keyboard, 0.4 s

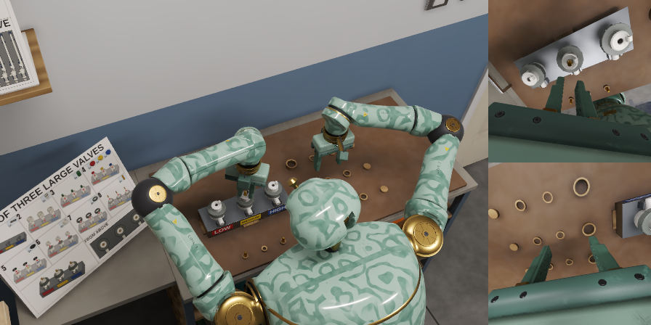R 254 1203 978, -1 100 0, -93 -1 -37, 62. L 12 1196 865, -3 100 1, 97 3 -23, 20. Base. Camera 1348, 0 78 63, 100 -1 0

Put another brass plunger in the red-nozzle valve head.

L> d1 f37 s80 l1 z5
